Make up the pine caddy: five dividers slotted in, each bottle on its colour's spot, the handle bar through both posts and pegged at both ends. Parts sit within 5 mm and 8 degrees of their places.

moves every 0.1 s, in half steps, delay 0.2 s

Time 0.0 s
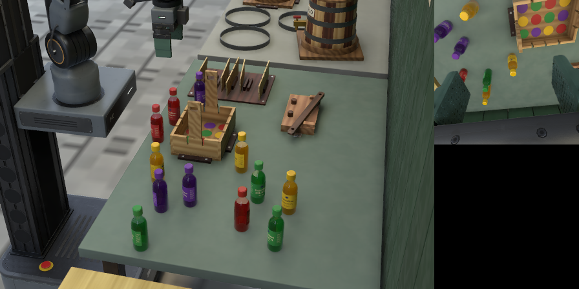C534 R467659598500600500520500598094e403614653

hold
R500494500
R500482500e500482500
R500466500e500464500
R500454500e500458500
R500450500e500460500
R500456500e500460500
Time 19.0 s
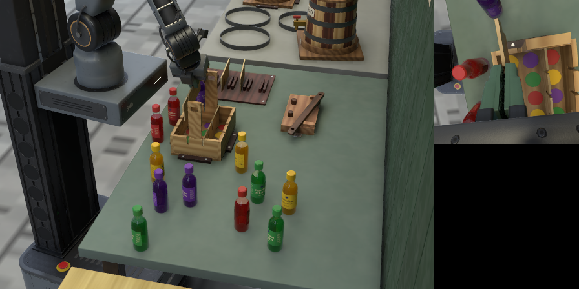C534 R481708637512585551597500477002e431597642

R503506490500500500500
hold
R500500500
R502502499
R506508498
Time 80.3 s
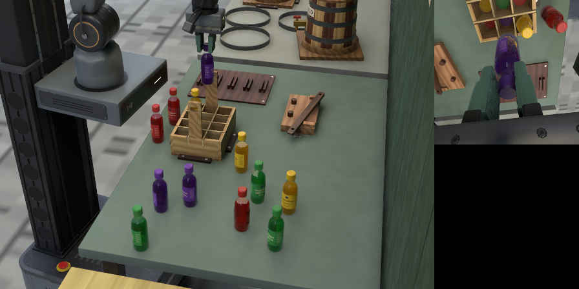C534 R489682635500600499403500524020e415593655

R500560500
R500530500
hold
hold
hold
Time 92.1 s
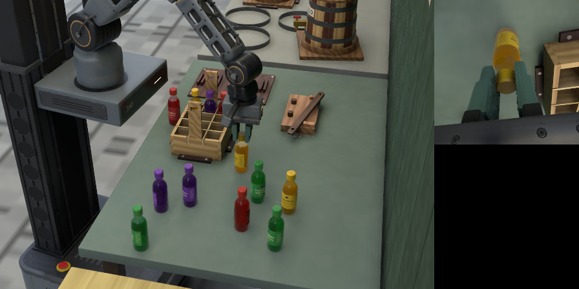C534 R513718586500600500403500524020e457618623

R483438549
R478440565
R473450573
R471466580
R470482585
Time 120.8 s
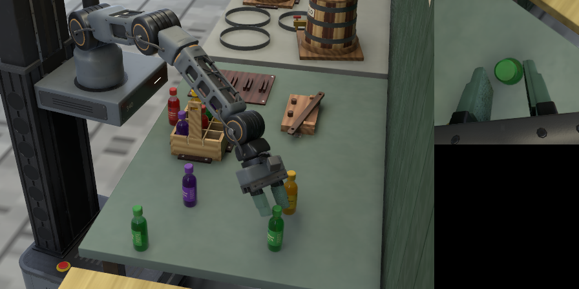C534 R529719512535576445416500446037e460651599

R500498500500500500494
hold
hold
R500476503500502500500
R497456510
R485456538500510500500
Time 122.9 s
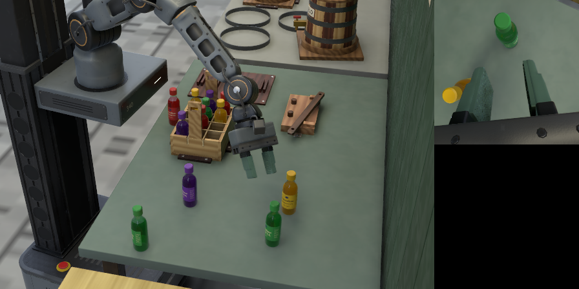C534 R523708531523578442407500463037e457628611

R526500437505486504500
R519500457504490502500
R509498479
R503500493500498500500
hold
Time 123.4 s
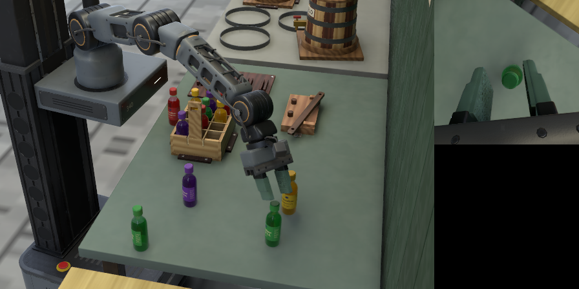C534 R530708512529583451413500450037e460651599

R500500500
R498502501
R494522512
R488544521
R492540516
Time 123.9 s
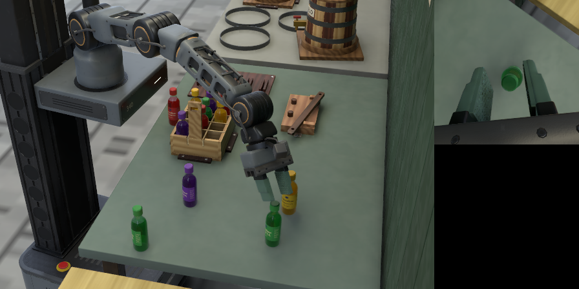C534 R530709512529582451414500449037e460652599

R498528504499500498480
R500522500
R498518501
R500508500
hold
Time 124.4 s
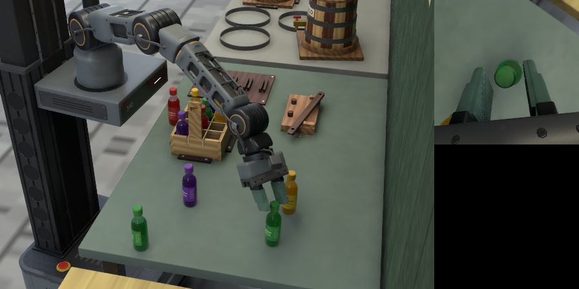C534 R528718515529582451414500449037e460650599

hold
R500500500500500500494
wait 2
R500478503
R496458508500502500500
R487456534500508500500
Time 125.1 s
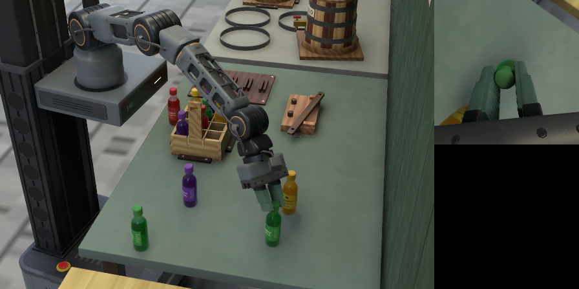C534 R528719515529582451414500449020e460651599

R475468565501516502500
R467476585500522500500
R463480593500524500500
R463484593501524502500
R464484594501524502500
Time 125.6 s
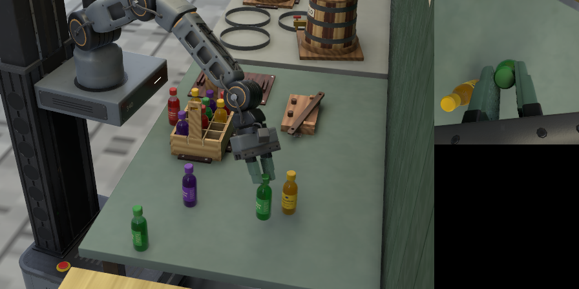C534 R523709530523582447408500461020e458632607

R462484595500524500500
R462484595500524500500
R462486595501524502500
R462486595501526502500
R462484595500526500500
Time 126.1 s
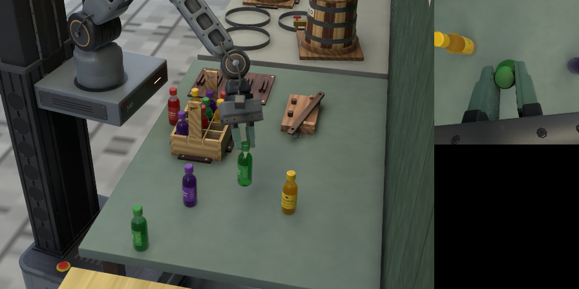C534 R514705554512581443402501481020e453615623

R462484595500524500500
R461484597501524502500
R461486597501526502500
R462488595500526500500
R464492592500524500500
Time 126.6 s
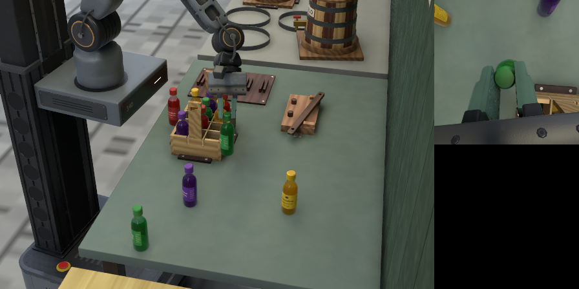C534 R503701580499582442400501503020e446605638

R470498575501520502500
R478502555501514502500
R489502530501508502500
hold
hold
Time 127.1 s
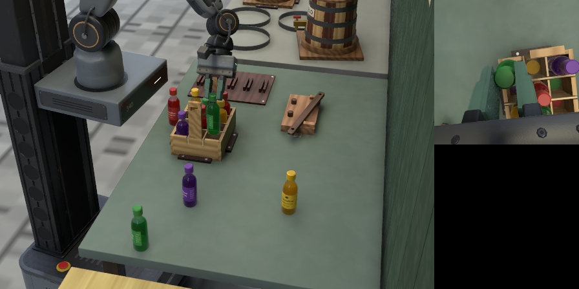C534 R494699603488582443403501523020e441600647

hold
R500510500
R500524500
R502538499
R500546500
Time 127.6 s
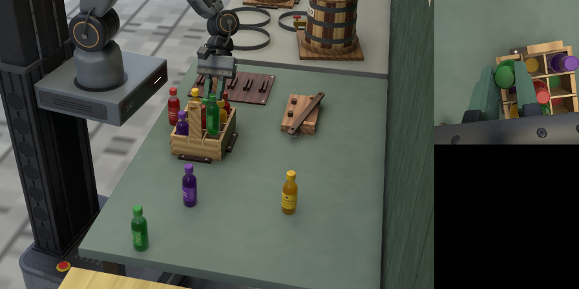C534 R494701604487582444403501524020e442601647

R500556500
R500560500499500498510
R500544500499500498509
R500522500
R500508500
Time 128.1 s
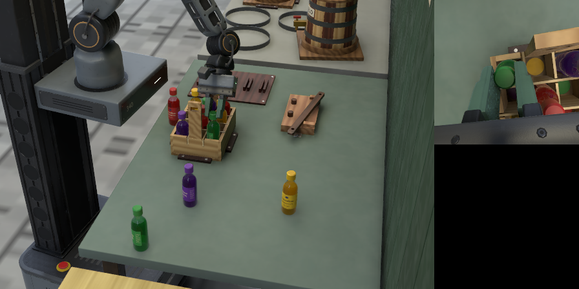C534 R494715603487581443403501524020e451606645

hold
hold
hold
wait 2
R500476500
R500450500501502502500
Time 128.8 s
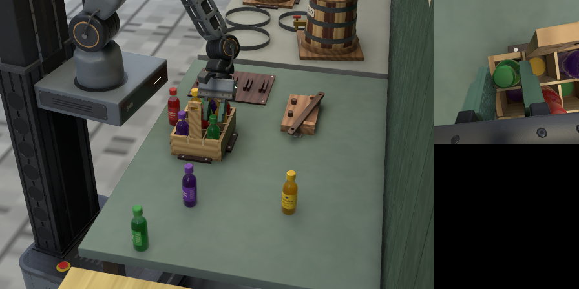C534 R494717603487581443403502524029e453607644

R497424500504508499500
R494408492508518497508
R484414474512526496500
R475434454515530494500
R466464431515530494500
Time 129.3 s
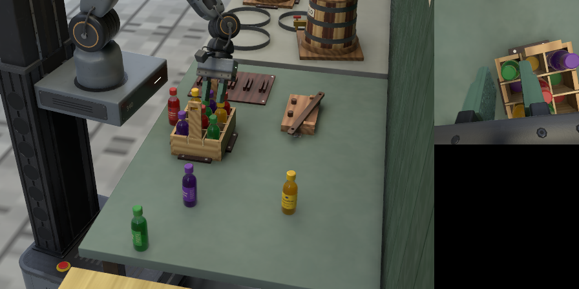C534 R493699602483584448406502533029e443601646

R459488414514530492500
R457506408513530494500
R456514411511528492500
R456518411511528492500
R457518408510530490500
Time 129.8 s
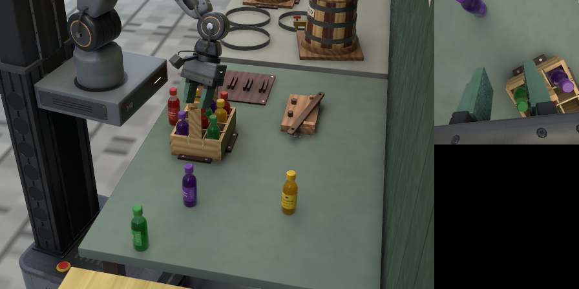C534 R484693583477591465418501557037e436600639

R458520410509530489500
R459520411509528489500
R458520410509528489500
R460520409509528489500
R461520410506528488500
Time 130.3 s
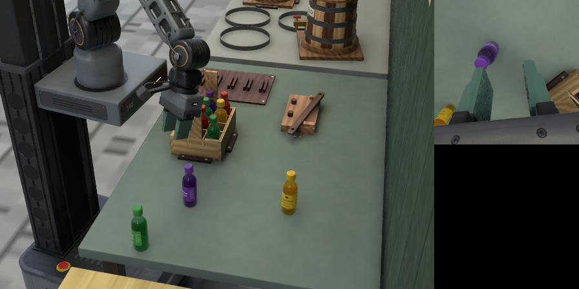C534 R471698558479596482437501577037e436605623

R461520410505530487500
R459518411505528487500
R460518409505528487500
R460520409505530487500
R461520410504528485500
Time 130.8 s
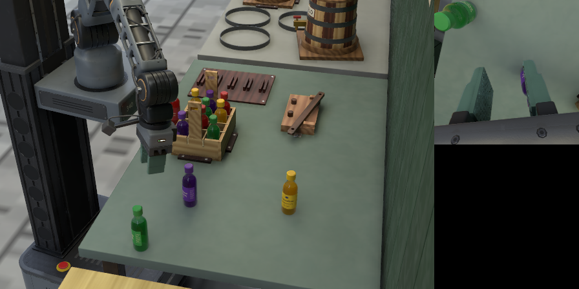C534 R459704531490599495463501593037e433617605

R468516427502522489500
R477510447501516492500
R490504473499510496500
R497502492
hold
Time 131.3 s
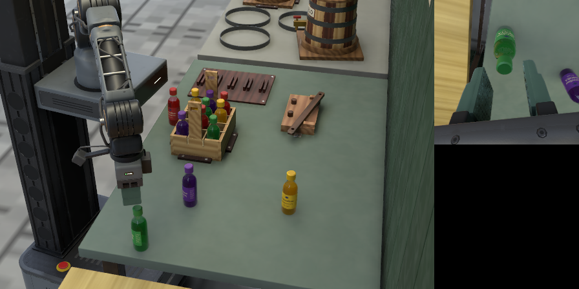C534 R450708511500600500484500599037e428634590

hold
R513524501
R524546503
R518544502
R506528501500500500480
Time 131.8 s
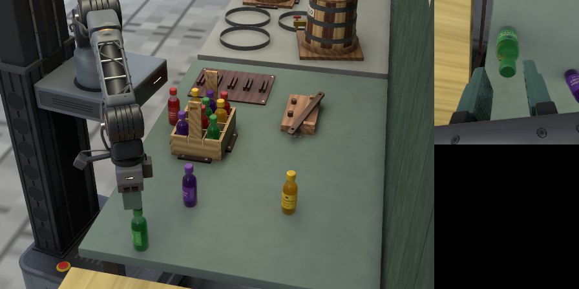C534 R452712511500600499484501599037e429635589

R500518500
R500516500
R500508500
hold
R500500500500500500494
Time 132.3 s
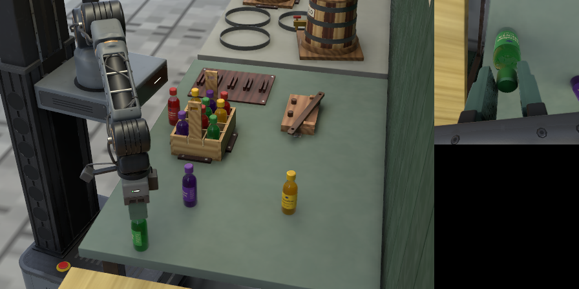C534 R453718511500600499484501599025e430639587

hold
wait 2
R501474502
R503448510
R506440540500504500500
R511446571500508500500
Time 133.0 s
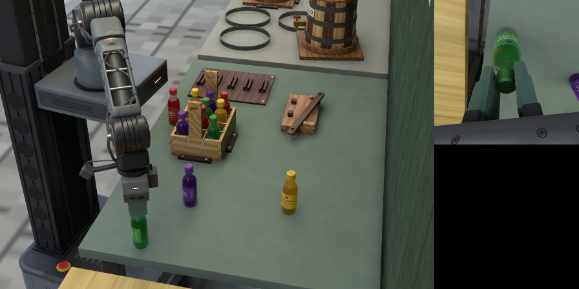C534 R453715511500600499484501599020e430638588

R513452591500508500500
R513458598502508499500
R512462600503508500500
R510462601501510502500
R511460602500510500500
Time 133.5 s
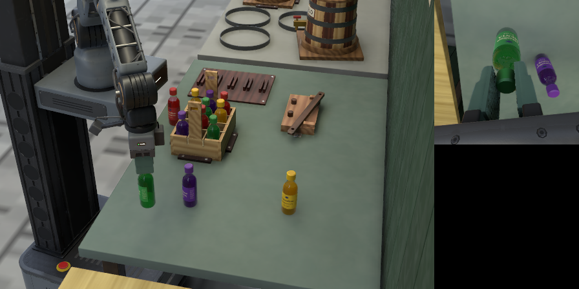C534 R456702530500600499490501600020e429617603

R510460601502508499500
R510462601503508500500
R512462600501510502500
R513462598500510500500
R515462600502510499500
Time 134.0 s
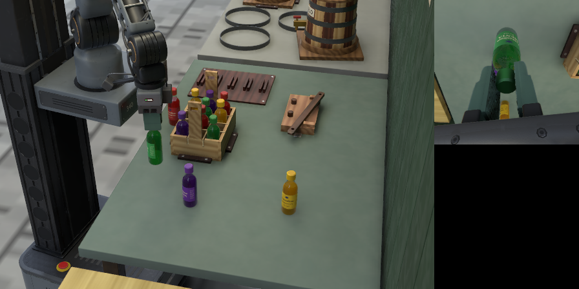C534 R459691561500600499500501600020e425601625

R516462599503508500500
R519462599503508500500
R522468600502510499500
R527476601500510500500
R533486602501508502500
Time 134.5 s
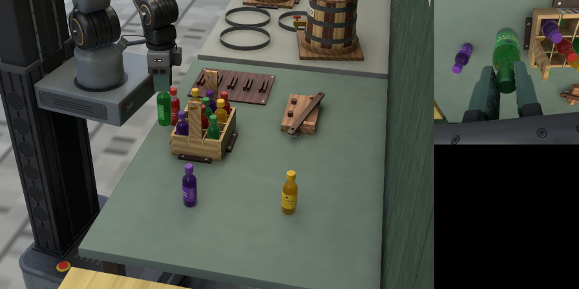C534 R464681589500600499508501600020e417594646

R535496598502508499500
R534512586502510499500
R530528567502510499500
R523558543502508499500
R512582521500508500500
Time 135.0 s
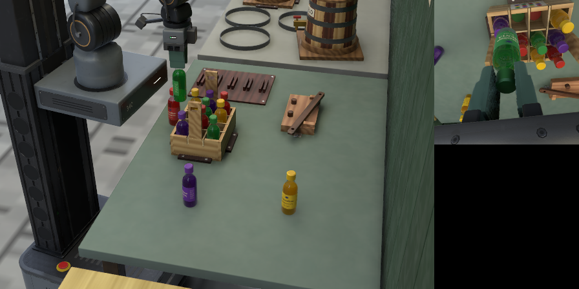C534 R472679613500600499516501599020e409593657

R506582508501508502500
R504564502
R501534502500502500500
R500508500499502498500
R500498500
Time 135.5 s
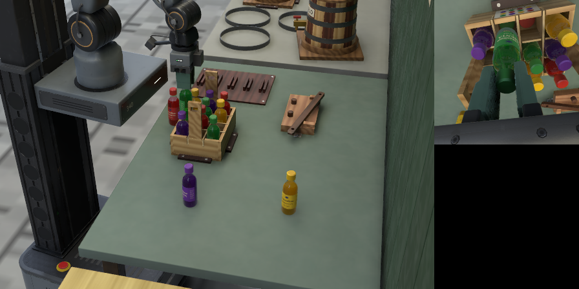C534 R475699619499600500523500597020e419594651

hold
R502502499
R500510500
R500520500
R502534499
